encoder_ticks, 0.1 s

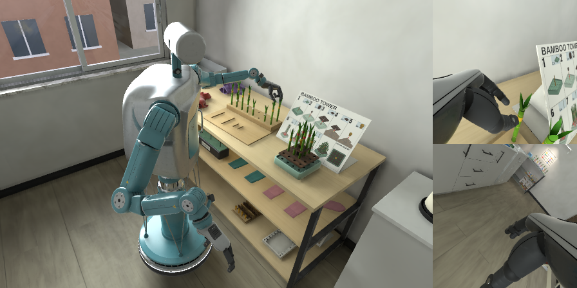R joints -18 27 38 129 25 -83 23, 324 -502 58, 0 -1 -100, 82 -58 0, 96, tips 15 -12 123, 21 106 124, 4 106 125. L joints 15 62 8 82 86 -50 28, 547 511 173, 36 -62 -70, -86 -51 0, 12, tips 15 -27 125, 15 -66 125, 7 -43 74. Torso joints 297. Base. Camera 372 -1024 879, -10 81 -57, 99 14 2
1848,2354,2481,3515,2330,1109,2313,96,15,-12,123,21,106,124,4,106,125,2223,2755,2136,2977,3029,1479,2362,12,15,-27,125,15,-66,125,7,-43,74,297,0,0,2048

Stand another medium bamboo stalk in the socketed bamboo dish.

1849,2354,2480,3515,2330,1109,2313,96,15,-12,123,21,106,124,4,106,125,2233,2746,2119,2979,3015,1487,2370,13,15,-27,125,15,-66,125,6,-43,74,296,0,0,2048
